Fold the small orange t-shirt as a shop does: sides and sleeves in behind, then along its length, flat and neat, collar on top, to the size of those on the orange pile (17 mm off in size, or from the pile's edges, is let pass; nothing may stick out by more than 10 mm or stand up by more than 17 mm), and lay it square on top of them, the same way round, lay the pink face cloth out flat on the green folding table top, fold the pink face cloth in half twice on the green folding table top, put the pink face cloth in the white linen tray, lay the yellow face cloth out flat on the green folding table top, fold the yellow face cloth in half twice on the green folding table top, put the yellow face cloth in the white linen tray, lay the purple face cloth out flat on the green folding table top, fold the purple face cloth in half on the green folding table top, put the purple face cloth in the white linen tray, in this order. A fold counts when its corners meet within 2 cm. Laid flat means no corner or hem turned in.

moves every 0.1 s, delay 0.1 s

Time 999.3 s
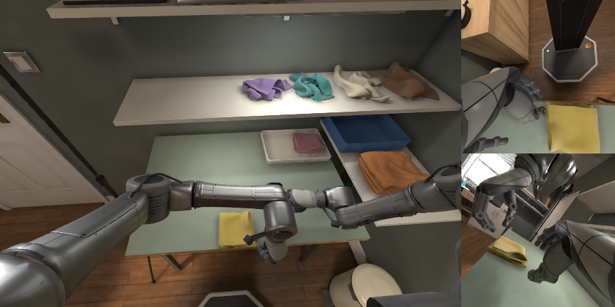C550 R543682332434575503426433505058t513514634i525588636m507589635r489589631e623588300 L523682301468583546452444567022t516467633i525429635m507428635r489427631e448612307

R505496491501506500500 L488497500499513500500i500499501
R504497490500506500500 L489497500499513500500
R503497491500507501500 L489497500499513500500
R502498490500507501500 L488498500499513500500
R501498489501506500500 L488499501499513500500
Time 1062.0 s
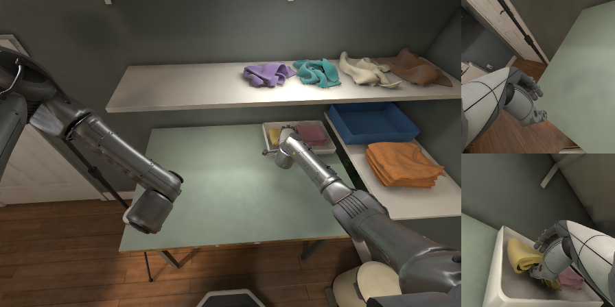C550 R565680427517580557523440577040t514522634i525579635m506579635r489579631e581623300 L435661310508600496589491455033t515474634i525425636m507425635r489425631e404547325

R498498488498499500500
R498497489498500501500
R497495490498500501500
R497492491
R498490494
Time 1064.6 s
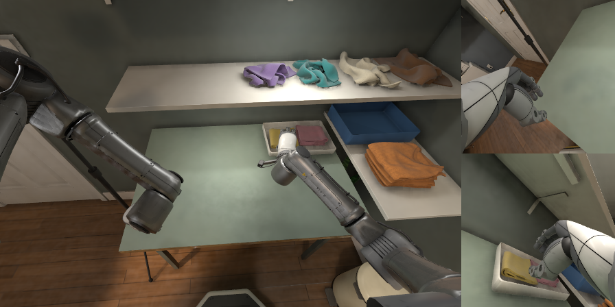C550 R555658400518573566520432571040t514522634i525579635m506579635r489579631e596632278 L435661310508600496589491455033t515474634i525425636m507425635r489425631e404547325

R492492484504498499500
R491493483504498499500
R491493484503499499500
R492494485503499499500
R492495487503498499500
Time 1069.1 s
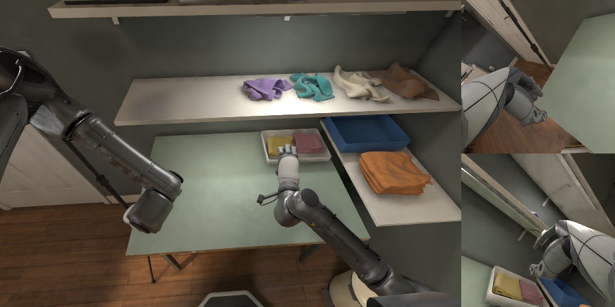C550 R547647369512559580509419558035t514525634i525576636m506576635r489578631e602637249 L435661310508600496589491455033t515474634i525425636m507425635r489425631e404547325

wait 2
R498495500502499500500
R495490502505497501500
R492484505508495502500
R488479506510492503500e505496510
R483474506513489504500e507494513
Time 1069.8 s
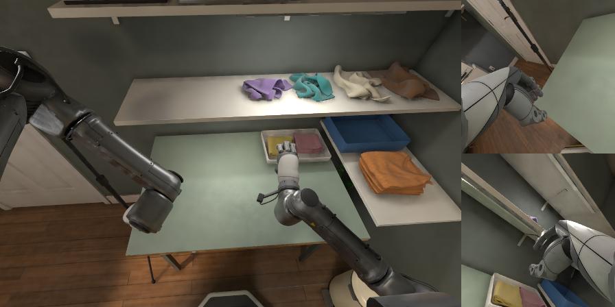C550 R544643370508553584508415553035t514525634i525576636m506576635r489578631e602637250 L435661310508600496589491455033t515474634i525425636m507425635r489425631e404547325

R479469505515486504500e506494513
R474466502515482503500e506494514
R468465498515479503500e507493515
R464466494514475502500
R460470489512471500500
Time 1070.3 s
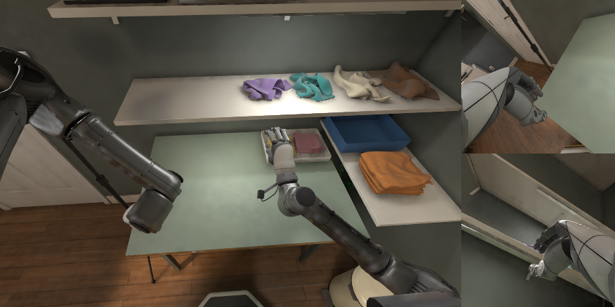C550 R530626373478529593502405530035t514525634i525576636m506576635r489578631e606633257 L435661310508600496589491455033t515474634i525425636m507425635r489425631e404547325

R458477483509469498500e508490519
R458485478505468494500e507490518
R461494475501468490500e509487520
R465503475496470486500e511484523
R472513476491474482500e512481525
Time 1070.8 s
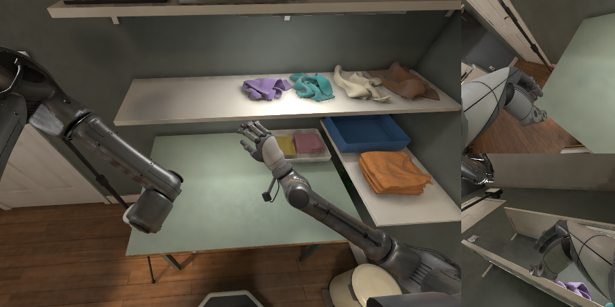C550 R506615363432523570481403514035t514525634i525576636m506576635r489578631e611628266 L435661310508600496589491455033t515474634i525425636m507425635r489425631e404547325

R481521480488479479500e513478525
R491525486486486476500e513477526
R502527493485494475500r500499500e513476524
R512526501485502475500e512476522
R520521509487510477500e511477521
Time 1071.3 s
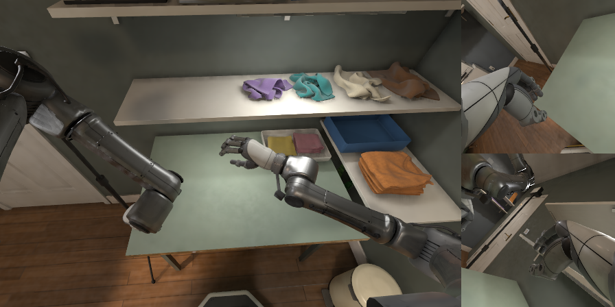C550 R498629353433564537440424523035t514525634i525576636m506576635r489577631e616619276 L435661310508600496589491455033t515474634i525425636m507425635r489425631e404547325

R525514515490516480500e510478520
R529506520494522483500e509479518
R532497523498525488500e508479515
R533488524503527493500e507480513
R531480522507527498500e506482512
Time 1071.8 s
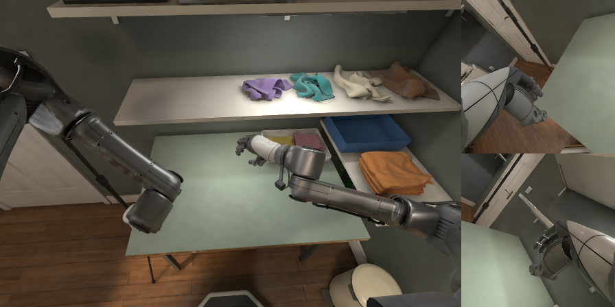C550 R512637361468587538430452553035t514525634i525576636m506576635r489577631e622607285 L435660310508600496589491455033t515474634i525425636m507425635r489425631e404547325

R529473520510526502500e505484511
R526469517513523505500e504486509
R522466513515520508500e503486509
R519466508515517510500e503487508
R516466504515514510500e502490506
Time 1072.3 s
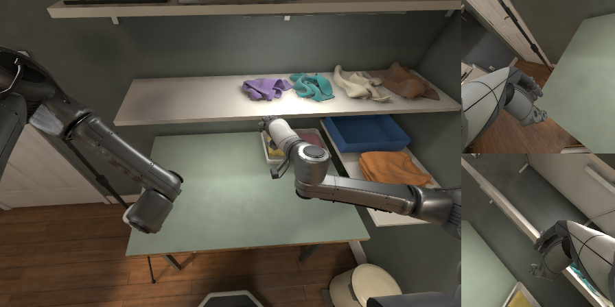C550 R531621374491576564466437570035t514525634i525576636m506576635r489577631e626598290 L435661310508600496589491455033t515474634i525425636m507425635r489425631e404547325

R513469501514511510500e501492505
R509473499512507509500e501493505
R506479498510505507500e500495504
R504484498508504505500e499498503
R503490498505502503500e499498502
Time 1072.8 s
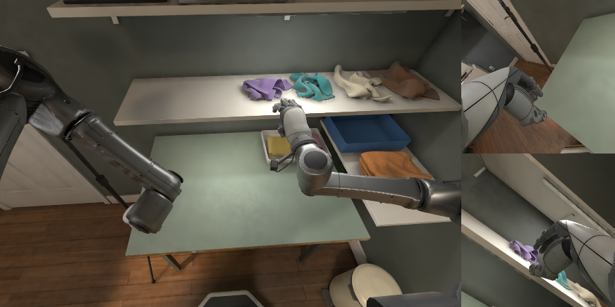C550 R538606376492558581490419558035t514525634i525576636m506576635r489577631e627593292 L435661310508600496589491455033t515474634i525425636m507425635r489425631e404547325

Re500498502
hold
R499499499500500500500
hold
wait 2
R499500505
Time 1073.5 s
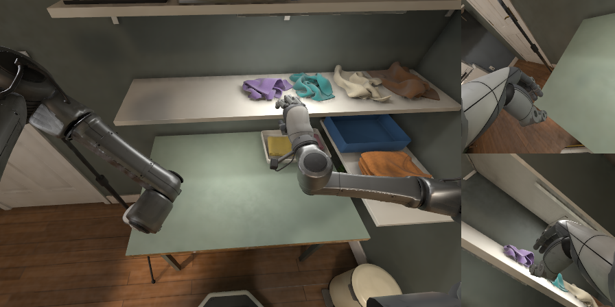C550 R539602376492553584495415553035t514525634i525576636m506576635r489577631e628592292 L435661310508600496589491455033t515474634i525425636m507425635r489425631e404547325

R498501513499500500500
R497502521498499500500
R496502526e492496513
R496502527499499500500e490496515
R496503527e489498514
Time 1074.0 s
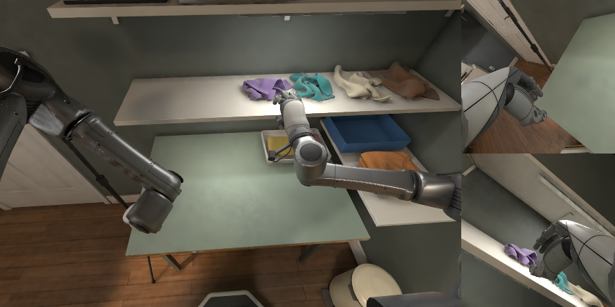C550 R538604385491555583494416554035t514525634i525576636m506576635r489577631e625591296 L435661310508600496589491455033t515474634i525425636m507425635r489425631e404547325

R496503527499500500500
R496503527
R497504526
R497504526e487500513
R496504527e487498514
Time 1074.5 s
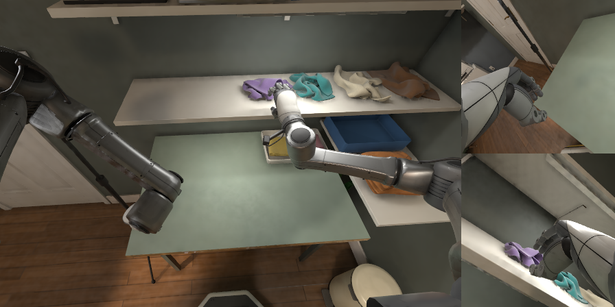C550 R536606401491556582494417556035t514525634i525576636m506576635r489577631e619592302 L435661310508600496589491455033t515474634i525425636m507425635r489425631e404547325

R496504527
R497502524
R498500520
R499499515
R499499510
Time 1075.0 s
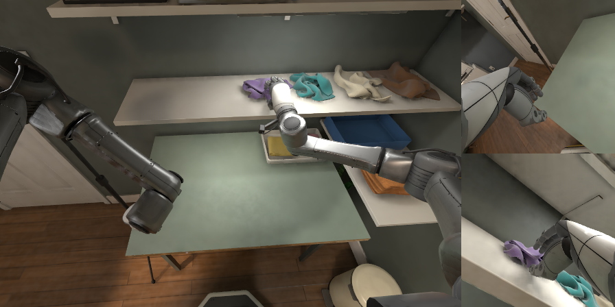C550 R535609414491556582494417556035t514525634i525576636m506576635r489577631e612592308 L435661310508600496589491455033t515474634i525425636m507425635r489425631e404547324

R499499505
hold
hold
hold
R500497501
R500496504
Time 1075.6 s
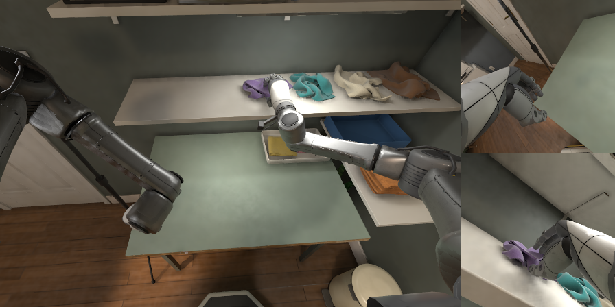C550 R534609419491556582494417555035t514525634i525576636m506576635r489577631e610592310 L435661310508600496589491455033t515474634i525425636m507425635r489425631e404547325

R499495506e496494506
R499494506
R499494506
R499494506
R499494505
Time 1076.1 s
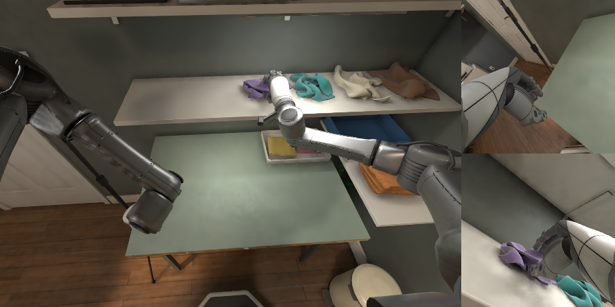C550 R534607422491556582494417555035t514525634i525576636m506576635r489577631e609590312 L435661310508600496589491455033t515474634i525425636m507425635r489425631e404547325

R499495503
R500497501
hold
hold
hold
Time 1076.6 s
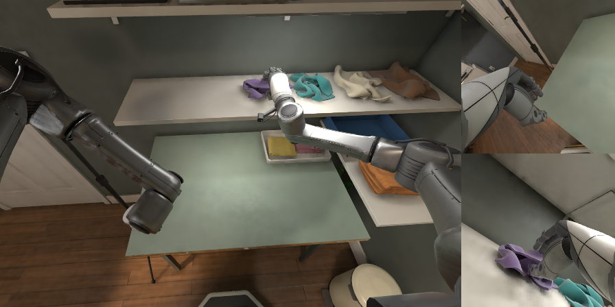C550 R534605425491556582494417555035t514525634i525576636m506576635r489577631e608589313 L435661310508600496589491455033t515474634i525425636m507425635r489425631e404547325

R500500498t500502500i500496499m500497500r500497500
R500502497t501504500i500494499m500496500r500496500
R501503496i500495500m500496500r500496500
R501502495t500503500i500497500m500496500r500496500
R501502496t500503500i500496500m500496500r500496500
R500502497i500496500m500496500r500496500
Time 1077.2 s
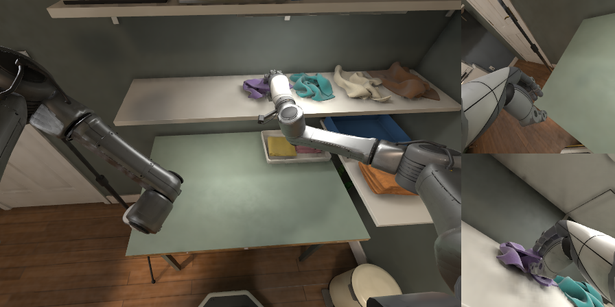C550 R535607423491556582494417555026t515529634i525571635m506571635r489572631e609590312 L435661310508600496589491455033t515474634i525425636m507425635r489425631e404547325

R500501497t500503500i500496500m500496500r500496500
R500500498t500503500i500496500m500496500r500496500
Rt500503500i500496500m500496500r500496500
Rt500503500i500496500m500495500r500496500
R499499498t501503500i500496500m500495500r500496500
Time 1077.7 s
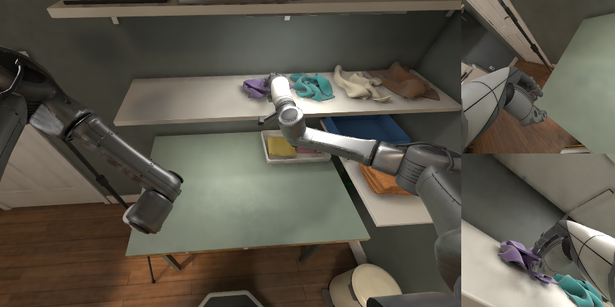C550 R535608423491556582494417555015t516533634i525564635m506565635r489565631e609591312 L435661310508600496589491455033t515474634i525425636m507425635r489425631e404547325

Rt501503500i500496500m500495500r500496500
Rt501503500i500495500m500495500r500496500
Rt501503500i500495500m500495500r500496500
Rt501504500i500495500m500495500r500495500
Ri500495500m500494500r500495500
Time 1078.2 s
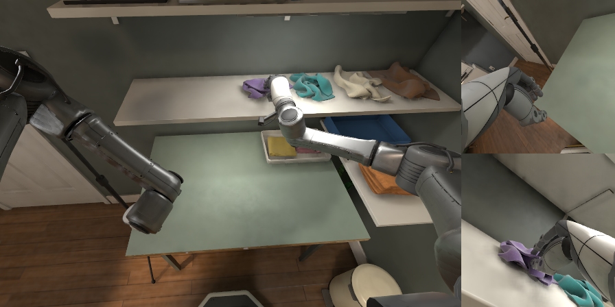C550 R535608423491556582494417555004t516537634i525558636m506558636r489559631e609591312 L435661310508600496589491455033t515474634i525425636m507425635r489425631e404547325

Rt501505500i500494499m500494499r500495500
Rt501506500r500496500 L500500498
Rt501507499i499496499 L502502496499498499500
Rt502513496i498494497m499493497 L506506491497494496500
Rt502517494i497491496m499492496 L512511484493490492500
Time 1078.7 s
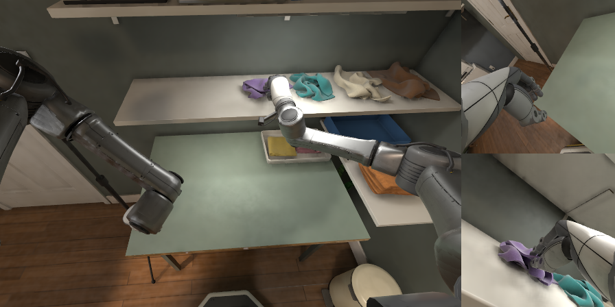C550 R535608423491556582494417555002t516537636i526554636m507555637r489552631e609591312 L436661309508600495590491457033t515474634i525425636m507425635r489425631e404548325

Rt502517495i497491497 L520515477490484488500
Rt502516495 L529517473488478484500e485520492
Rt502516495 L539517472485472480500e480525488
Rt502516495 L549515476483465477500e475531483
Rt502516495 L557510485483458474500e471535478
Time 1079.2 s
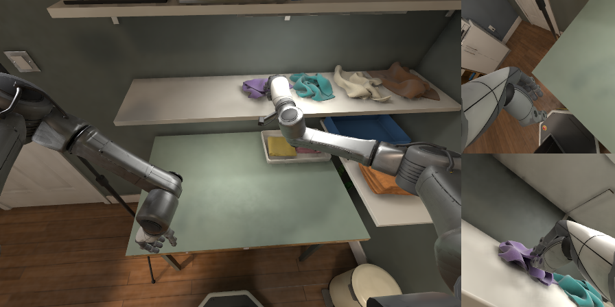C550 R535608423491556582494417555000t516538635i525553635m507555637r489552631e609591312 L450669297536592484593463494033t515474634i525425636m507425635r489425631e397558321

Rt502516495 L561503500483451472500e468536473
Rt502516495 L558498521483445470500e466539466
Rt502516495 L546495548485438470500e464539460
Rt502516495 L523495572486431472500e463537454
Rt502516495 L502490575481429475500e465537449
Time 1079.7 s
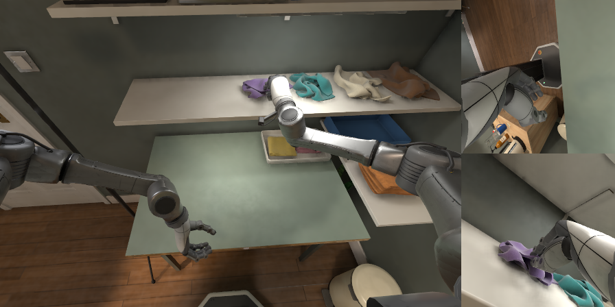C550 R535608423491556582494417555000t516538635i525553635m507555637r489552631e609591312 L483670305577561519527441576033t515474634i525425636m507425635r489424631e382578307

Rt502516495 L494478556470432476500e470535449
Rt502516495 L494466534459438474500e476532450
Rt502516495 L491462524453444471500
Rt502516495 L483464522451448469500
Rt502516495 L475468521451452468500
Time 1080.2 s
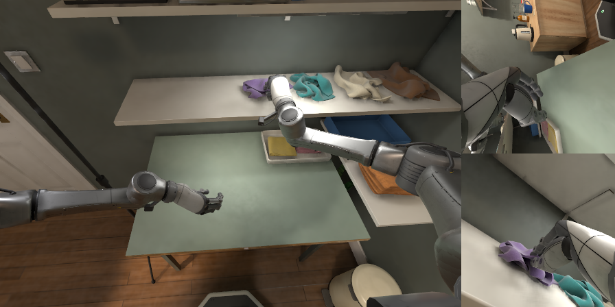C550 R535608423491556582494417555000t516538635i525553635m507555637r489552631e609591312 L481657335545567559417507555033t515474634i525425636m507425635r489424631e368592283

Rt502516495 L467472519452456467500
Rt502516495 L462477516454460468500
Rt502516495 L460481513457464469500
Rt502516495 L460484510460467470500
Rt502516495 L462487506464471471500
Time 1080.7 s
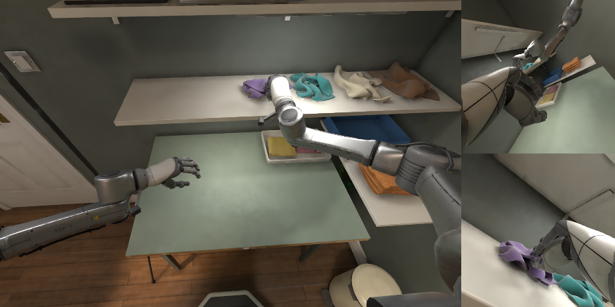C550 R535608423491556582494417555000t516538635i525553635m507555637r489552631e609591312 L463644344555580525436559450033t515474634i525425636m507425635r489424631e360599260

R501499499t502516495 L464489504468475474500
Rt502516495 L468491501473479477500
Rt502516495 L473494500477482480500
Rt502516495 L479495499482486484500
Rt502516495 L484496498487490488500
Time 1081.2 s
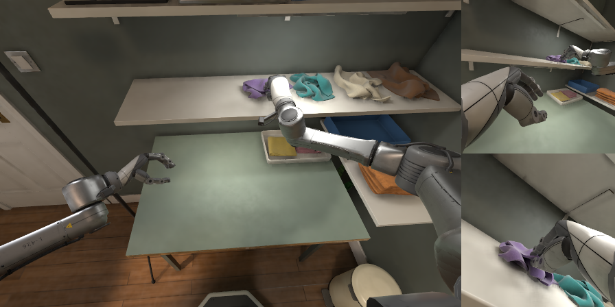C550 R535608423491556582494417555000t516538635i525553635m507555637r489552631e609591312 L446638346579560513489535407033t515474634i525425636m507425635r489424631e356600243

Rt502516495 L490497498492493492500
Rt502516495 L496498499496497496500
Rt502516495
Rt502516495
Rt502516495
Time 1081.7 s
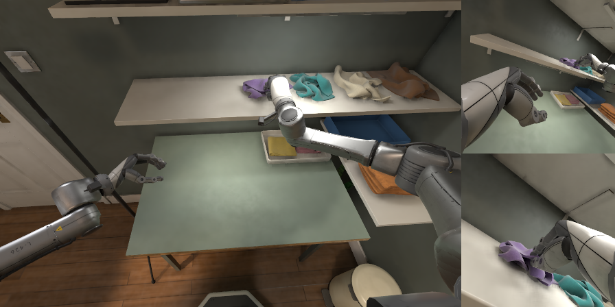C550 R535608423491556582494417555000t516538635i525553635m507555637r489552631e609591312 L440636346586549514506517402033t515474634i525425636m507425635r489424631e356599239

Rt502516495
R501496498t502516495
R500492498t502516495
R500486498t502516495
R499481498t502516495e502489505
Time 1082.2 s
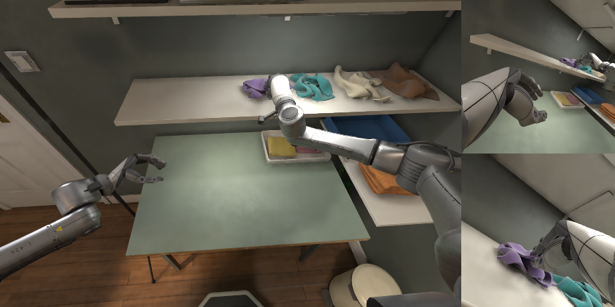C550 R535606423491556582494417555000t516538635i525553635m507555637r489552631e609590312 L440636345586549514506517402033t515474634i525425636m507425635r489424631e356599239

R498477498t502516495
R498476498t502516495
R498477497t502516495
R497478496t502516495
R497478495502499500500t502516495e501489504
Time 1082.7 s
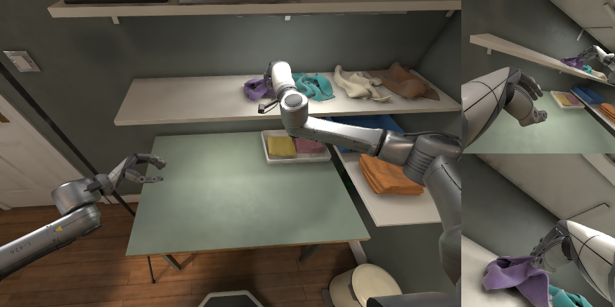C550 R534594422491556582494417555000t516538635i525553635m507555637r489552631e611585314 L440636345586549514506517402033t515474634i525425636m507425635r489424631e356599239

R496478494503498500500t502516495
R496478493504498500500t502516495
R495478491506498501500t502516495
R495479490507497501500t502516495
R495480489506497501500t502516495e503497499
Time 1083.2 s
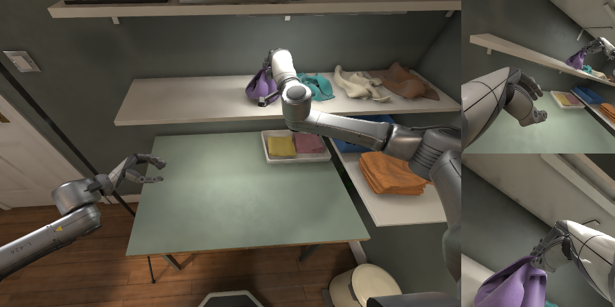C550 R531582419487549586493413549000t516538635i525553635m507555637r489552631e612581315 L440636345586549514506517402033t515474634i525425636m507425635r489424631e356599239

R496481489506497502500t502516495e503497499
R495483488506496502500t502516495e502499499
R495485488505496501500t502516495
R496485487504497501500t502516495
R496485485504497501500t502516495
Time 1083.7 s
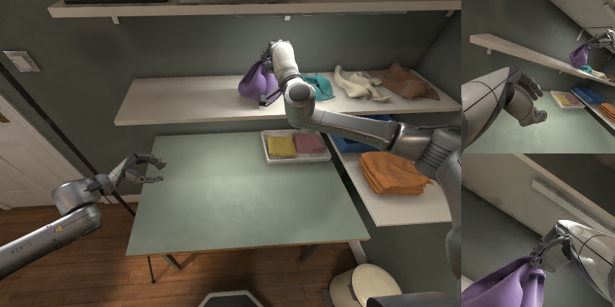C550 R528574414481541589492409540000t516538635i525553635m507555637r489552631e615579313 L440636345586549514506517402033t515474634i525425636m507425635r489424631e356599239

R495486483504497501500t502516495
R495487482504496501500t502516495
R496488480503496501500t502516495e505497497
R496490480503497501500t502516495e505496497
R497491482503497501500t502516495
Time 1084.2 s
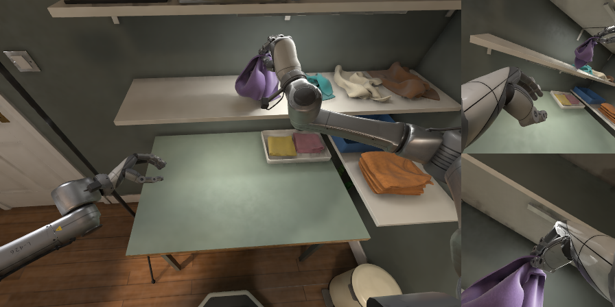C550 R524566404475534591491406533000t516538635i525553635m507555637r489552631e618578311 L440636346586549514506517402033t515474634i525425636m507425635r489424631e356599239

R497493484t502516495
R498495487502498500500t502516495
R499496491t502516495
Rt502516495
R500499498t502516495
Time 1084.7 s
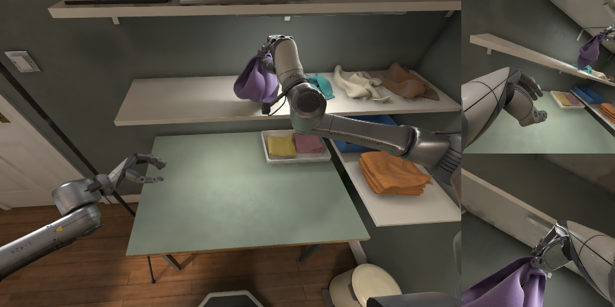C550 R523563398472531591490405529000t516538635i525553635m507555637r489552631e620579309 L440636346586549514506517402033t515474634i525425636m507425635r489424631e356599239

Rt502516495
Rt502516495
Rt502516495
Rt502516495
Rt502516495
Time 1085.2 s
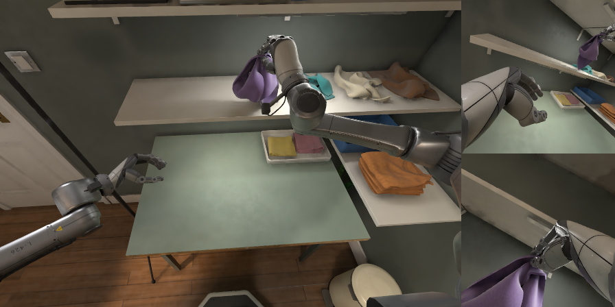C550 R523563398471531591490405529000t516538635i525553635m507555637r489552631e620579309 L440636346586549514506517402033t515474634i525425636m507425635r489424631e356599239

Rt502516495
Rt502516495
R501499495t502516495
R500499490501498501500t502516495
R500499484501497501500t502516495
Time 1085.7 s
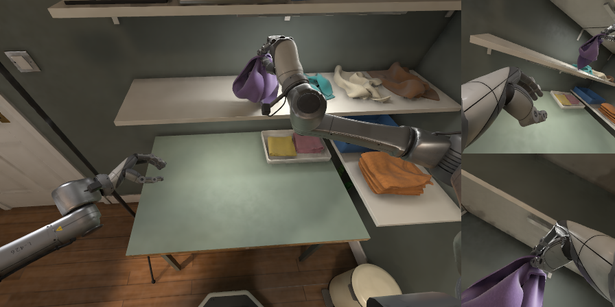C550 R523563397471531591490405529000t516538635i525553635m507555637r489552631e620579309 L440636346586549514506517402033t515474634i525425636m507425635r489424631e356599239

R499500479501497501500t502516495e507500494
R498499476502496500500t502516495
R498499476502496500500t502516495
R498499477501496501500t502516495
R497500477500496501500t502516495
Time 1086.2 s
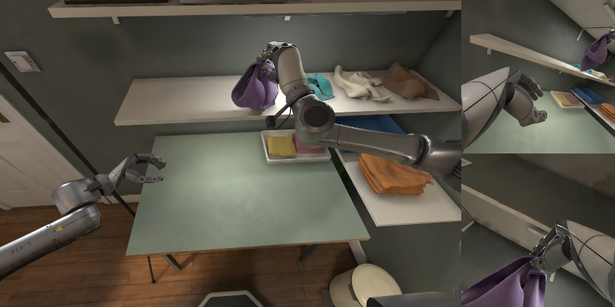C550 R521563387465528589490404526000t516538635i525553635m507555637r489552631e624579305 L440636346586549514506517402033t515474634i525425636m507425635r489424631e356599239

R497499477501496500500t502516495e506498494
R497499477501495500500t502516495
R497500477500495500500t502516495
R496501477500496500500t502516495
R495503477500496500500t502516495
